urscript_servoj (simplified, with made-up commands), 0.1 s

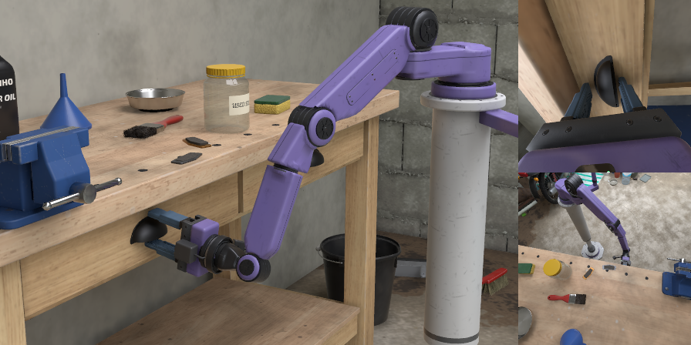R joints -15 -9 116 40 67 -91 -112, 627 39 769, 69 -70 17, 12 -12 -98, 50. Camera 796 1564 1266, -23 -94 -25, -97 24 -1
servoj([-0.2584, -0.1622, 2.0322, 0.6950, 1.1734, -1.5896, -1.9550])
rq_move(120)

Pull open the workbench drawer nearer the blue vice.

servoj([-0.2565, -0.1602, 2.0319, 0.6889, 1.1697, -1.5855, -1.9604])
rq_move(229)
